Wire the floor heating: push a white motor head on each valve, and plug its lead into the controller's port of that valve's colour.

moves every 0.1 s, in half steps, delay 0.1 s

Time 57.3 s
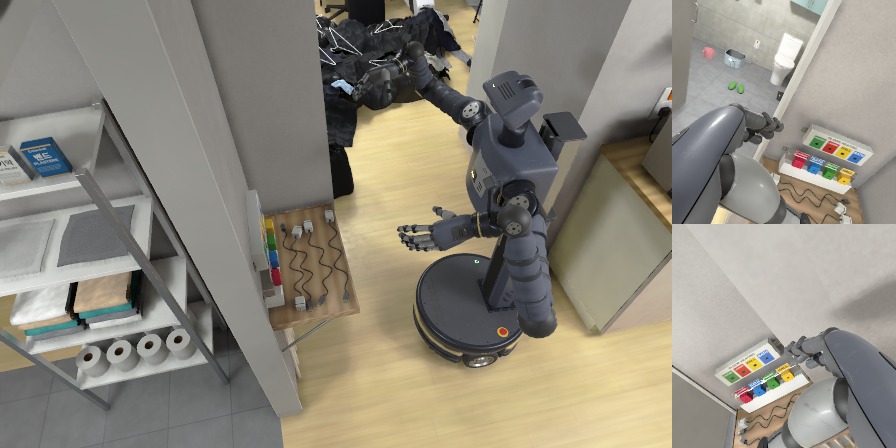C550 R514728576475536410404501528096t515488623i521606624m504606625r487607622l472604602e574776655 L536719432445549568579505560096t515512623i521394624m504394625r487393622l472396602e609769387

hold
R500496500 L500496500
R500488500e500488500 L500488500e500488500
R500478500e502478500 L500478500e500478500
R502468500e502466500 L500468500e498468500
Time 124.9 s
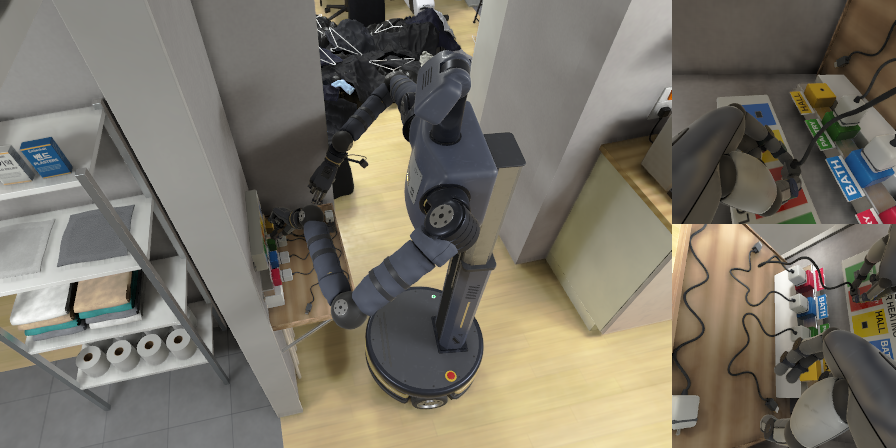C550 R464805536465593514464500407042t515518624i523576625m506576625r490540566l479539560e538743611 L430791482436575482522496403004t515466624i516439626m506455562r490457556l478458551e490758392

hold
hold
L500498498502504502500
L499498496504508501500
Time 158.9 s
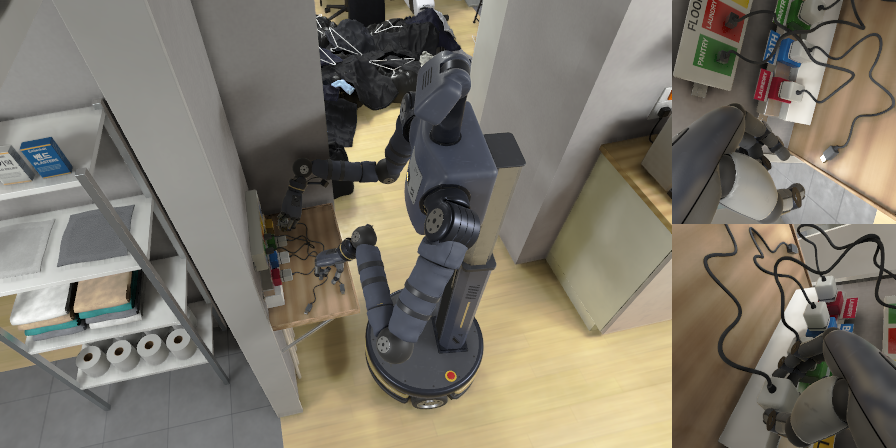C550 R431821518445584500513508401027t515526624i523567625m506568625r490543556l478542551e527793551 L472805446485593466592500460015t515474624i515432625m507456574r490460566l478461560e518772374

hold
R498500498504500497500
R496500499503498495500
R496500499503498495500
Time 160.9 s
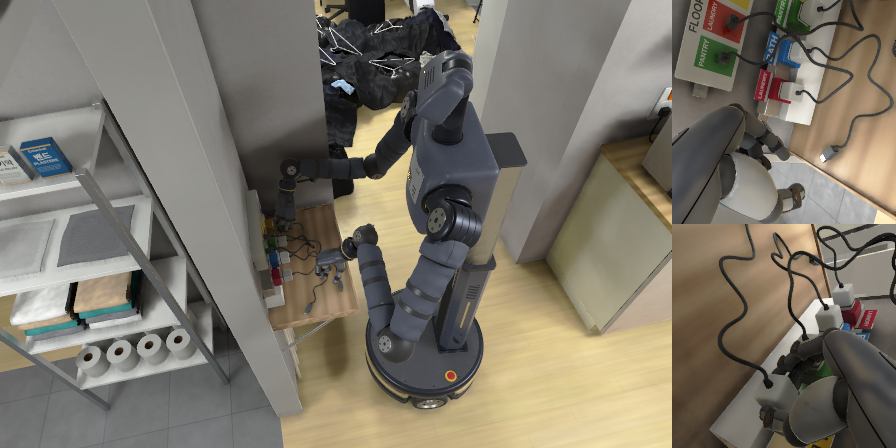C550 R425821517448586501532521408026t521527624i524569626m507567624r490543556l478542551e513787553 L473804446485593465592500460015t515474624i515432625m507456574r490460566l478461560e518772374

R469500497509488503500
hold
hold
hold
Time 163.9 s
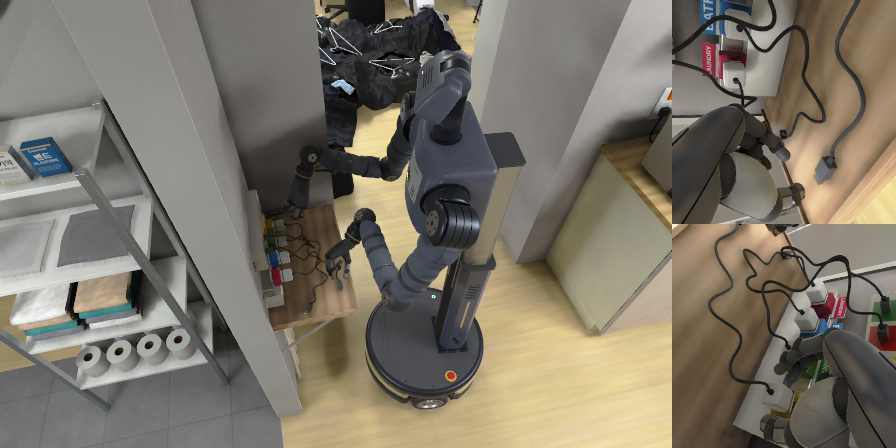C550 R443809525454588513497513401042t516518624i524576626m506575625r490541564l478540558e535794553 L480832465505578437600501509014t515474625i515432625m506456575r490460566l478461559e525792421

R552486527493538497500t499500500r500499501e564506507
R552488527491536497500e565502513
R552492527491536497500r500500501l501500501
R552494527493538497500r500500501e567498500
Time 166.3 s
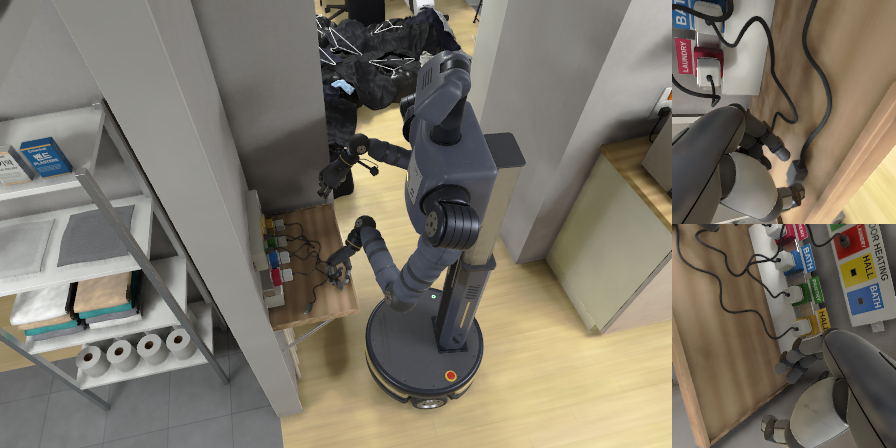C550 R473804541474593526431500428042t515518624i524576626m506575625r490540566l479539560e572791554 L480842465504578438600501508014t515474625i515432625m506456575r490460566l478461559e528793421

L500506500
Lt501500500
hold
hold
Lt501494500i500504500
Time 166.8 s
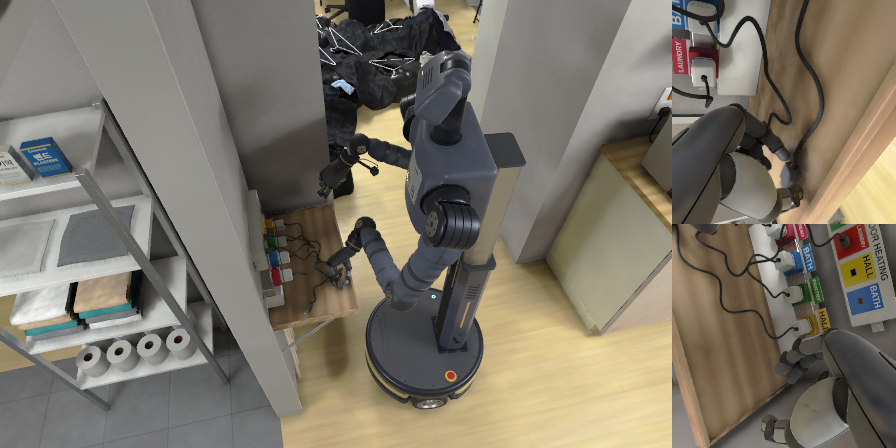C550 R473804541474593526431500428042t515518624i524576626m506575625r490540566l479539560e572791554 L480843466504578438600501508014t514474624i515432625m506456575r490460566l478461559e528793421

hold
hold
Lt502494500i501506500
Lt502495500
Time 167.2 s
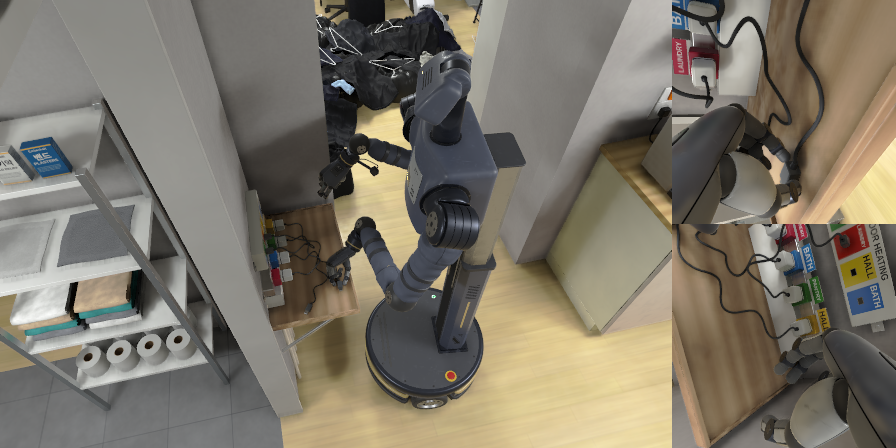C550 R473805541474593526431500428042t515518624i524576626m506575625r490540566l479539560e572791554 L480843466504579438600501508009t513469625i515434626m506457574r490460566l478461559e528793421

Lt502494500i501506500
Lt501494500i501508500
Lt501498499i501506499
Lt502492497i502510497m500500499
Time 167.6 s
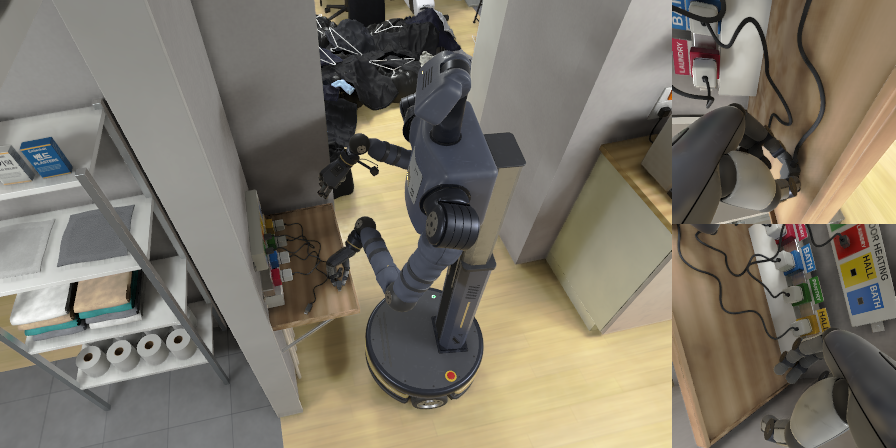C550 R473805541474593526431500428042t515518624i524576626m506575625r490540566l479539560e572791554 L479842466503579438600502507004t514465625i515437627m506457574r490460566l478461559e528793421

Lt502485494i503517493m500500497r500500497l501500497
Lt503479492i504522491
Lm500500497r500500497
L502498498m500500497r500500497l501500498
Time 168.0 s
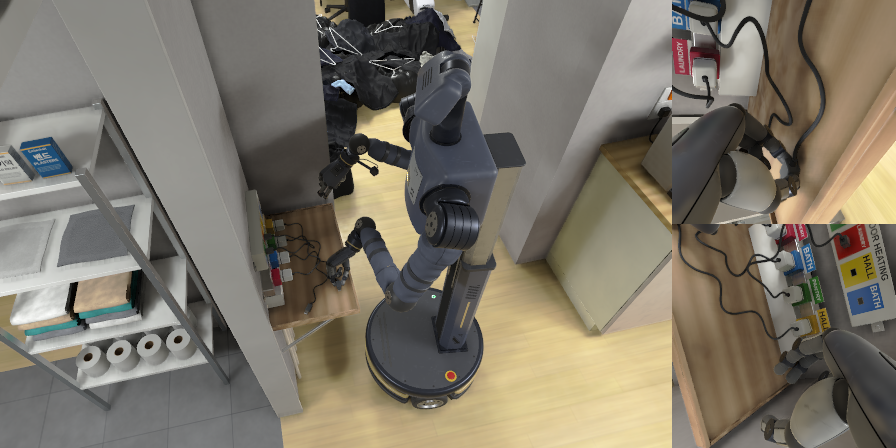C550 R473805541474593526431500428042t515518624i524576626m506575625r490540566l479539560e572791554 L479842465503578438600502508002t514464624i515438626m506456572r490460563l479461557e528793421

L502490500500502498500m500500497l501500498
L500470502500510498500t502484494i503518493m500500497r500500497l500500498
L501446506500518500500t501490497i502512496m500500497r500500497l500500498
L500430512498526500500t501491497i501510497m500500497l500500498e475488474
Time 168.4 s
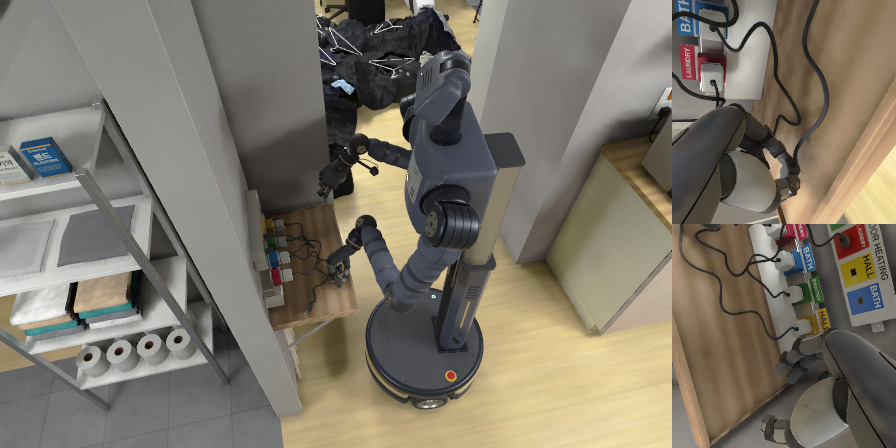C550 R473805541474593526431500428042t515518624i524576626m506575625r490540566l479539560e572791554 L479836466499578438600501500003t514465624i515438625m507456568r490460560l479461554e526793418

L497422517498534500500m500500497r500499497l500499498e465484476
L494418521498536498500m500500497l500499498e464484480
L494418525500536498500t502489497i502511497m500500497e463484486
L491420532500538500500t502490497i502510497m500499498r500499499l500499499e462480492
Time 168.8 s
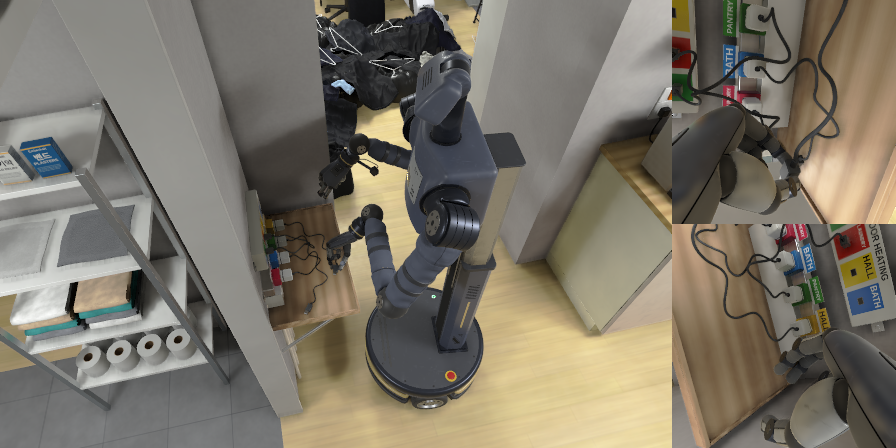C550 R473805541474593526431500428042t515518624i524576626m506575625r490540566l479539560e572791554 L478818471483578440596501473003t514465624i515438626m507456564r490459557l478460552e519789414

R500500500 L487422533498538500500m500499498e459478499
L484424535498536498500t501490497i501510497r499498499l500499499e456476506
L481428540500536498500
L473432543500538500500
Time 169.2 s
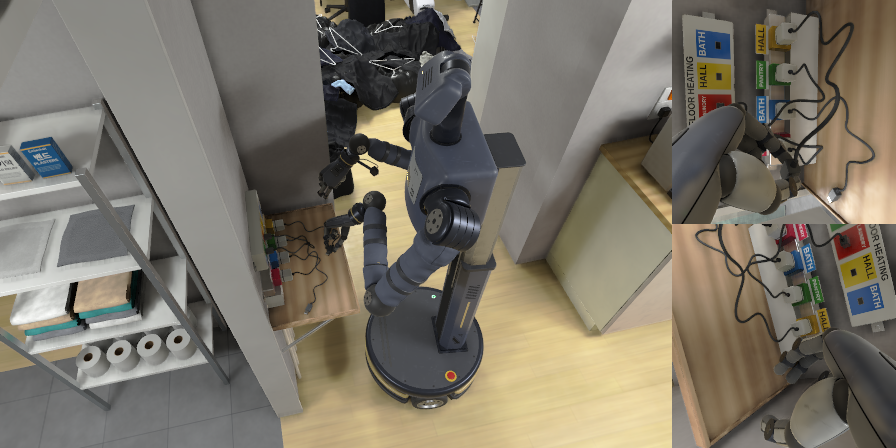C550 R473805541474593526431500428042t515518624i524576626m506575625r490540566l479539560e572791554 L474801479467578446585500447004t514465624i515438626m507455562r490458556l478458551e509784415

L467436542500538500500
L459444544500538500500t502489497i502511497
L451452543500536500500t502487496i502513496
L440464541500536500500t502485495i503515495
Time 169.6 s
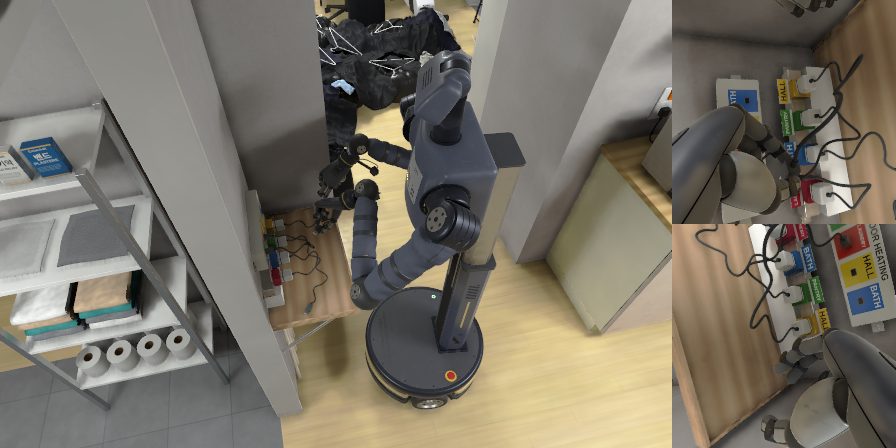C550 R473805541474593526431500428042t515518624i524576626m506575625r490540566l479539560e572791553 L464788489453577458566499425003t515465624i516438626m507455562r490457556l478458551e500777416

L431476536500538500500t502483494i503517494
L426488527500538498500t502481493i503519493
L420500518500538498500t503480492i503521492e470462467
L418512508500538500500e475464460
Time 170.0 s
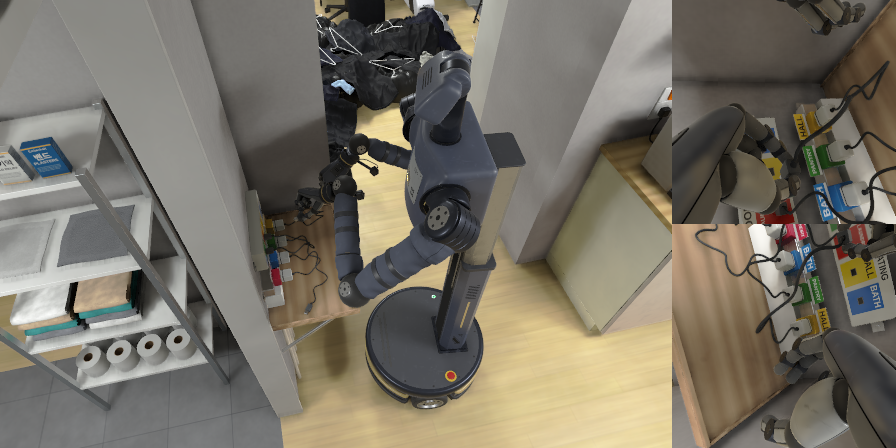C550 R473805541474593526431500428042t515518624i524576626m506575625r490540566l479539560e572791553 L448785497443577472541497409003t514464624i516438626m507455562r490457556l478458551e492769412

L421518502500536500500t503480493e481468459
L428520494502532500500e484472464
L437520491502526500500e487474472
L454516490500518500500
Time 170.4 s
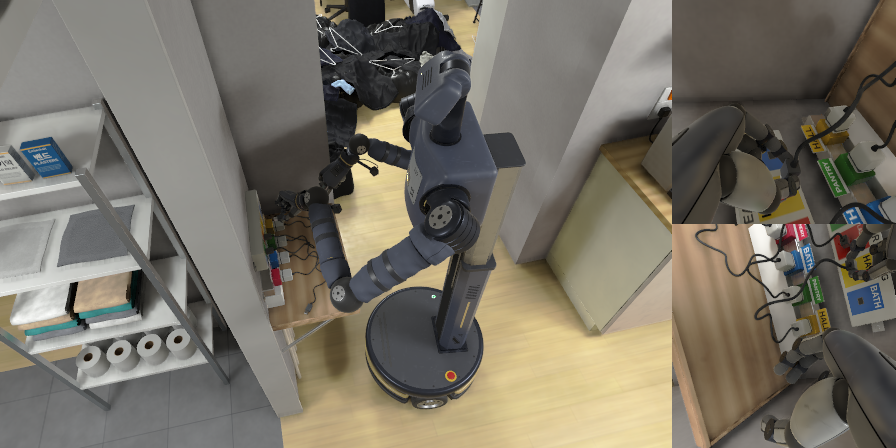C550 R473805541474593526431500428042t515518624i524576626m506575625r490540566l479539560e572791554 L432789497438577487518497402003t514464624i517438626m507455562r490457556l478458551e488762405

L472510493500508500500
L487506496502504500500t503483494i501518494
Lt502489497i500512497
Lt502491497i500510497
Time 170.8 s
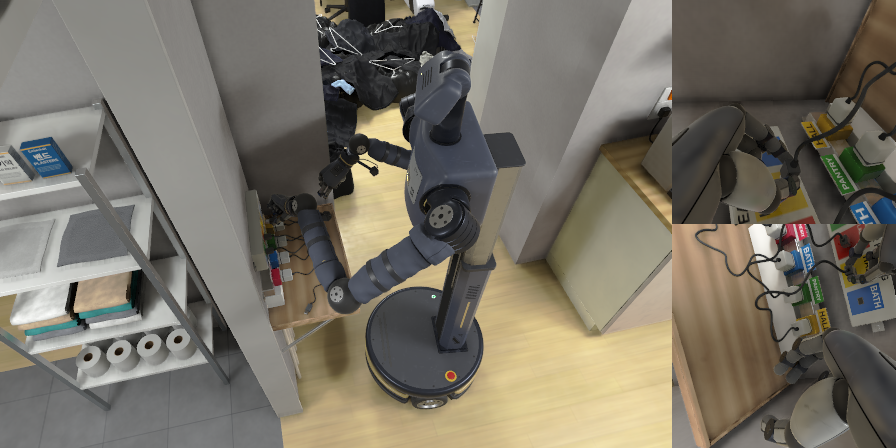C550 R473805541474593526431500428042t515518624i524576626m506575625r490540566l479539560e572791554 L428790497438578490514498401003t514464624i515438626m507455562r490457556l478458551e488761404

hold
hold
hold
L497500496504498499500
L493502495508496501500
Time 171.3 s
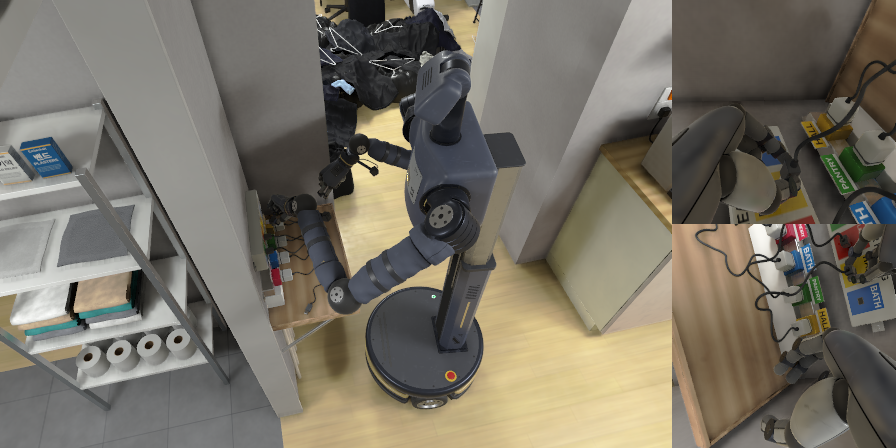C550 R473805541474593526431500428042t515518624i524576626m506575625r490540566l479539560e572791553 L428790496438578490514498401004t515465624i515438626m507455562r490457556l478458551e488761404

L493502495510496500500
L495500495508496499500
L495498497
L494500499
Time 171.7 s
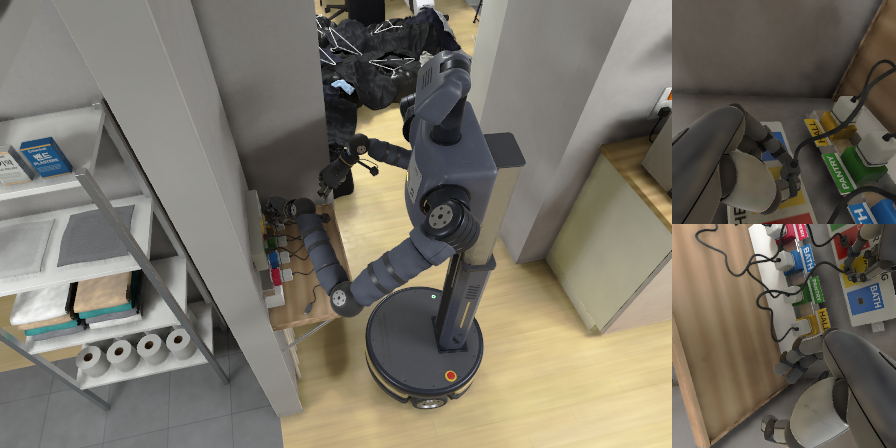C550 R473805541474593526431500428042t515518624i524576626m506575625r490540566l479539560e572791554 L427791495438579493517504402004t515465624i515438626m507455562r490457556l478458551e489762402

L492500499
L492500499
L491498497498502500500
L491498497496504501500
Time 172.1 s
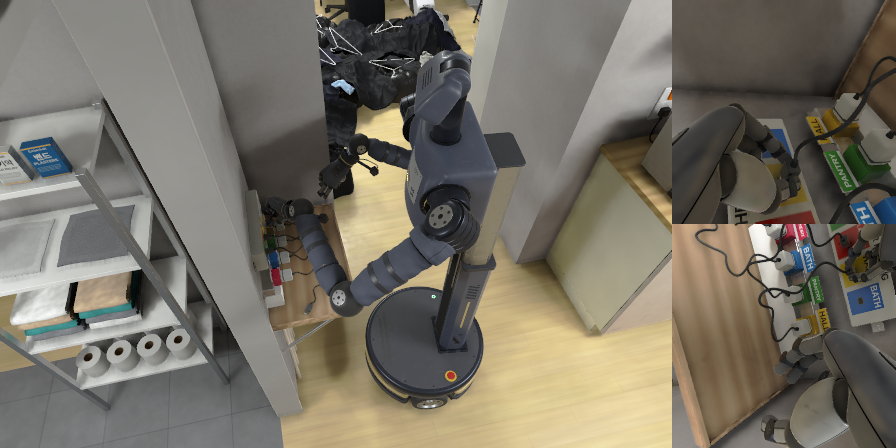C550 R473805541474593526431500428042t515518624i524576626m506575625r490540566l479539560e572791553 L425791495438578493516504401004t515465624i515438626m507455562r490457556l478458551e489762403

L493500497
Lt501488496i502512496
Lt501486496i502514496
Lt502484495i503516495
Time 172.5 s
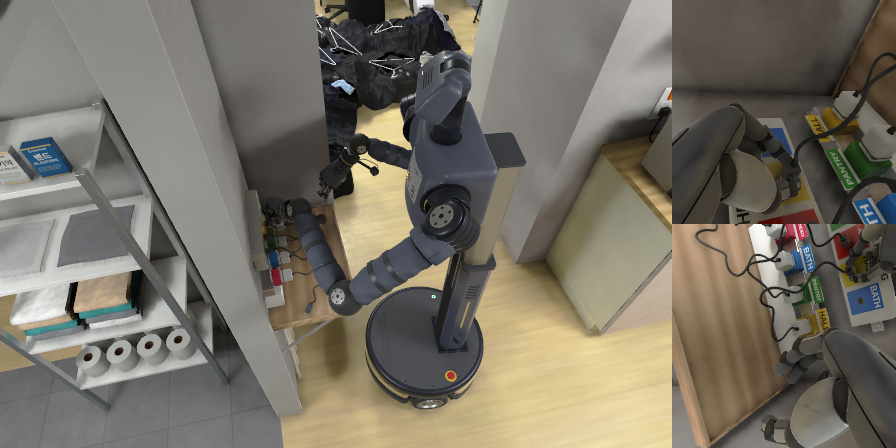C550 R474805541474593526431500428042t515518624i524576626m506575625r490540566l479539560e572791553 L424791495438578493515503401003t515465624i515438626m507455562r490457556l478458551e488761403

L495500497500500500500t502480493i504520493m500500501
L491500495498504498500t503473489i505528488
L485500495494508499500t503473488i504528487
L483500495492508499500t503472488i504529487
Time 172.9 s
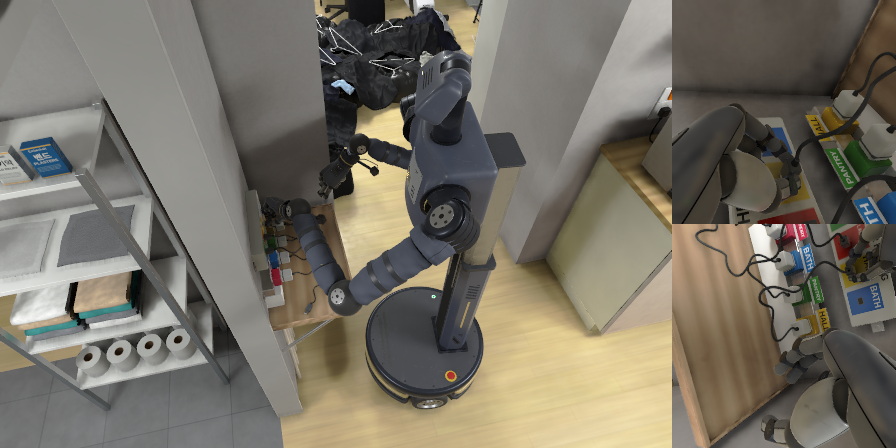C550 R474804541474593526431500428042t515518624i524576626m506575625r490540566l479539560e572791553 L424790495438579493512501401002t516464624i517439626m507455563r490457556l478458551e487759402

L481500493492508499500i504528487
L478502492492510499500
L476502490492508501500
L474500488492508501500t500472488
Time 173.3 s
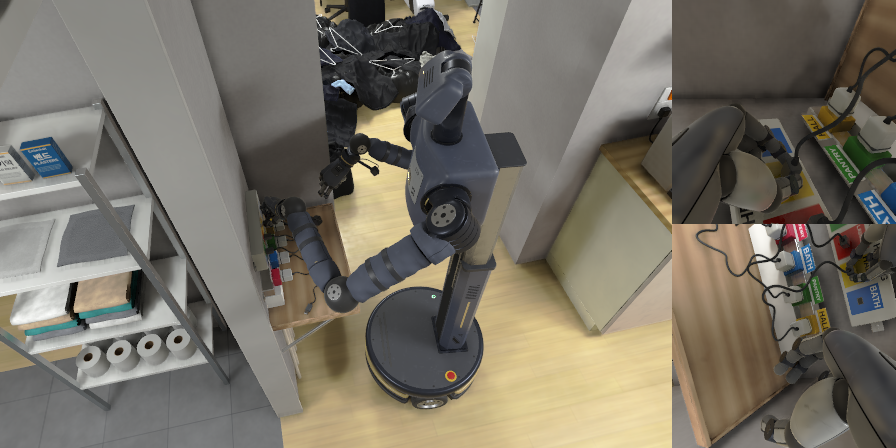C550 R474804541473593526431500428042t515518624i524576626m506575625r490540566l479539560e572791553 L422790495439579493505495400002t518464624i516439626m507455563r490457556l478458551e485755403

L471502487492508499500
hold
hold
Lt499474488
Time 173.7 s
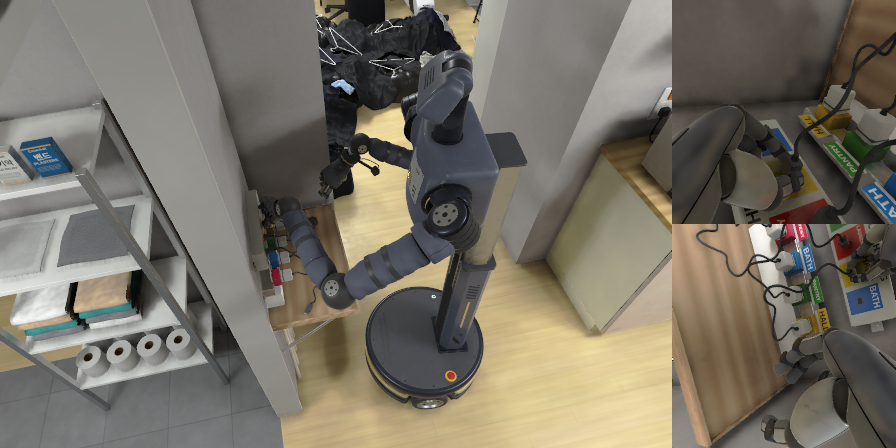C550 R474804541473593526431500428042t515518624i524576626m506575625r490540566l479539560e572791553 L421790494439579494500492400001t520463624i516438626m507455563r490457556l478458551e483753403

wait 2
L484504491
L491502494
L495502497
L500502498500500500500
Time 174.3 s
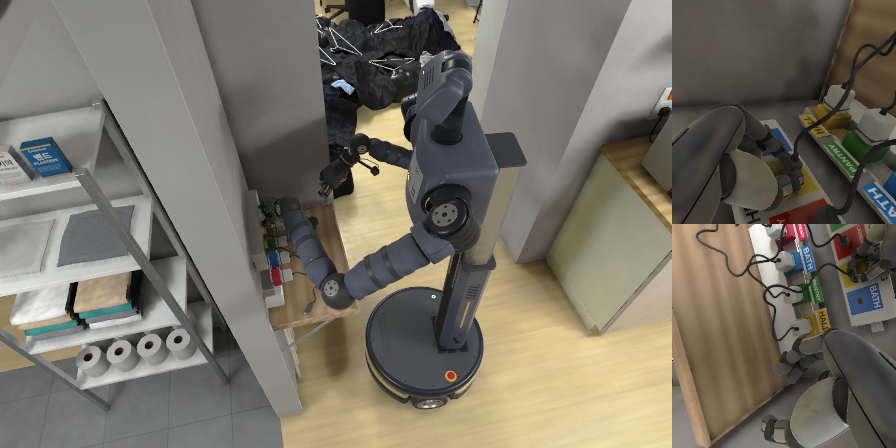C550 R474804541474593526431500428042t515518624i524576626m506575625r490540566l479539560e572791553 L421790494439579493500492400001t520462624i516438626m507455563r490457556l478458551e483754403

L502502500
L502502500
L502500500
Lt499481492i504523491m500500499
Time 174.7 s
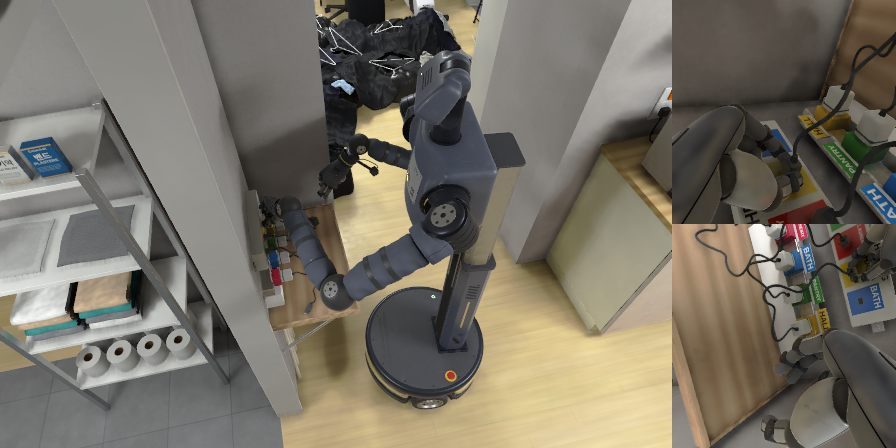C550 R473805541474593526431500428042t515518624i524576626m506575625r490540566l479539560e572791553 L421790495439579493500492400002t519463624i515438626m507455563r490457556l478458551e484754403

Lt498488496i502515495r500499499
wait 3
Lt500493498i501508498
Lt500499500i500500501
Lt500501500i500498500
Lt500503500i500498500
Lt500504500i500497499
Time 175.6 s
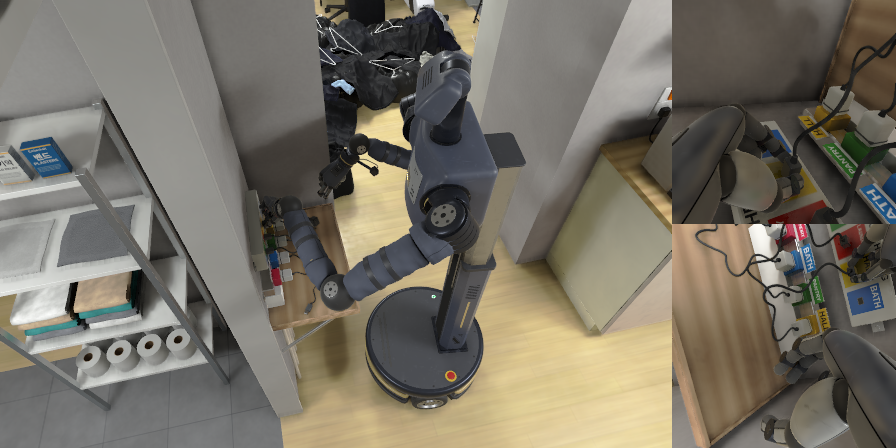C550 R473805541474593526431500428042t515518624i524576626m506575625r490540566l479539560e572791554 L422790495439579493500492400006t518466625i515435626m507455562r490457555l478458550e484754403

Lt499508500i500495499m500500502r500501502l500501501
Lt498507500m500500504r500502506l501502505
Lt498505500i500499500m499500507r500501504l500501504
Lt498502500r500501507l501502504
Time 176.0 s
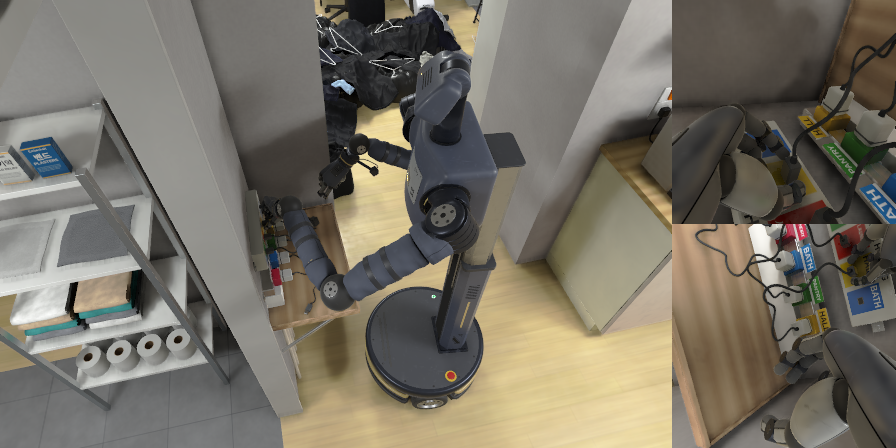C550 R473805541474593526431500428042t515518624i524576626m506575625r490540566l479539560e572791554 L422790495439579493500492400016t517473625i515431625m507455566r490458560l478460554e484754403

Li500502500m500501504r500501505l501501504
Lm500500503l501501504
Lr500500502
L504496499m500500502r500500502
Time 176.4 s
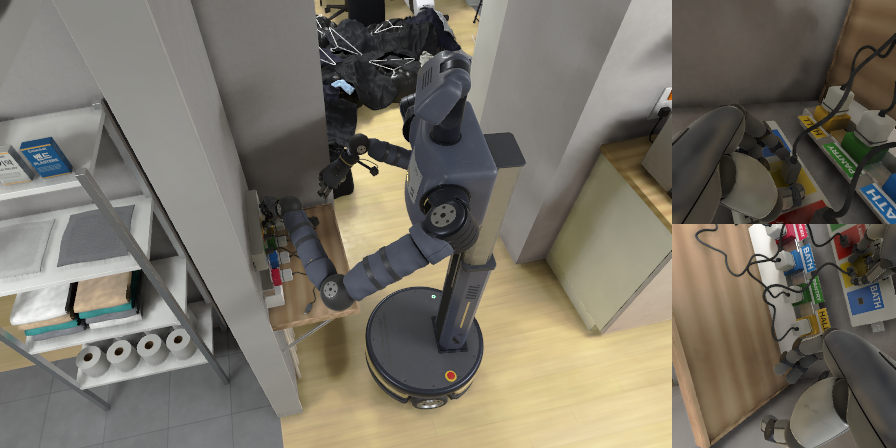C550 R473805541474593526431500428042t515518624i524576626m506575625r490540566l479539560e572791554 L422790495439579493500492400015t515474625i515432625m506456571r490459565l479461558e484754403

L510490500m500500502l500500501
L524478496500494500500m500500502
L543466488500488502500m500500502
L558462473500482502500
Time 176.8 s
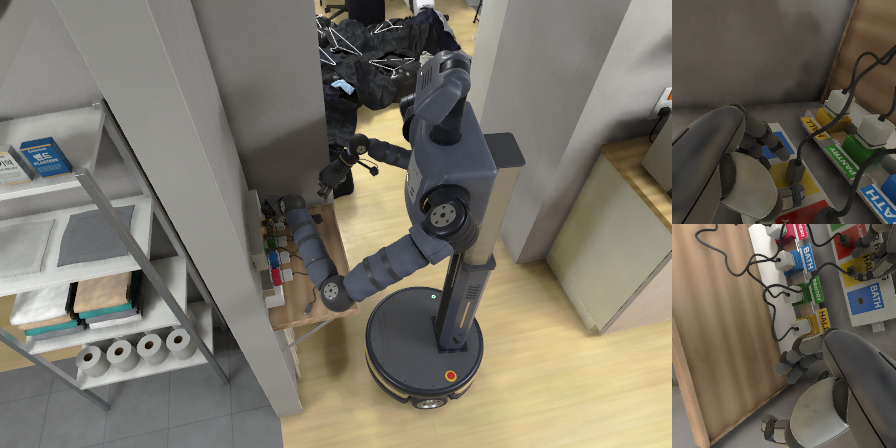C550 R473805541474593526431500428042t515518624i524576626m506575625r490540566l479539560e572791554 L427786493438578491504492400015t515474625i515432625m506456573r490459566l478461559e484754401

L570466457502474502500m500500501
L573476444503468504500m500500501
L573492432501466504500
L566510425501464504500
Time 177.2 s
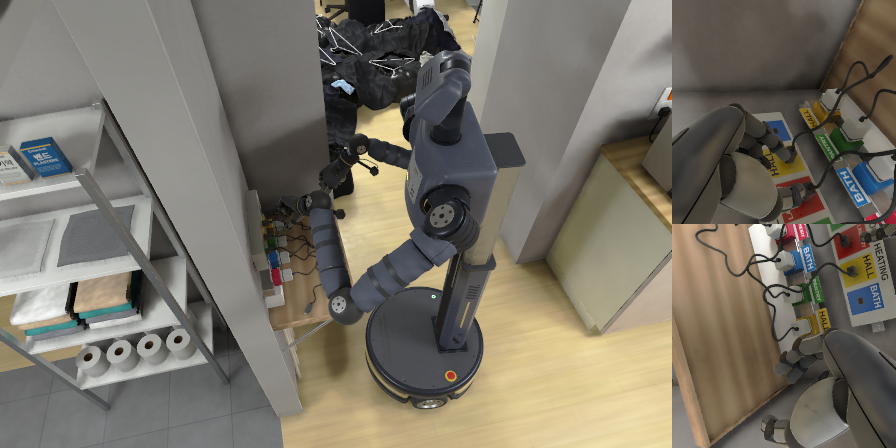C550 R473805541474593526431500428042t515518624i524576626m506575625r490540566l479539560e572791554 L443780481440577479526494404015t515474625i515432625m506456574r490459566l478461559e491759392

L559526423501464504500
L549540422501464504500e553530454
L541552424501464504500e555528456
L532564427503464504500
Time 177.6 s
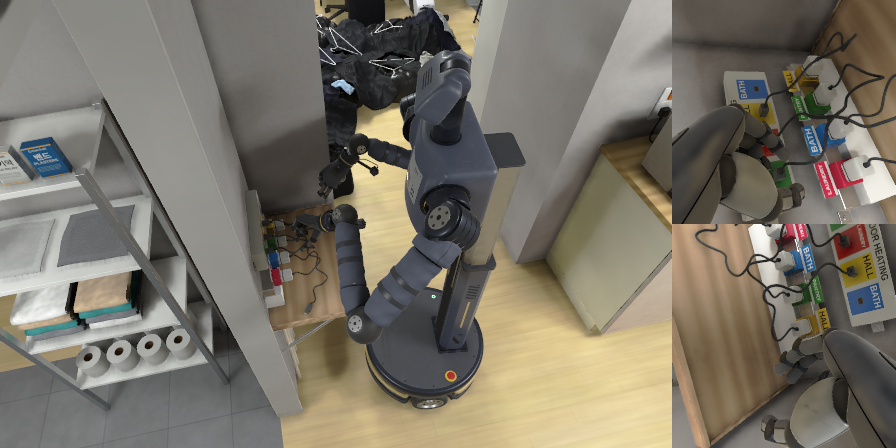C550 R473805541474593526431500428042t515518624i524576626m506575625r490540566l479539560e572791554 L454788463445576464552497414015t515474625i515432625m506456574r490459566l478461559e503765382

L521576433503466504500
L510584439501466504500
L501590449501466504500
L495592458501466504500e536530508
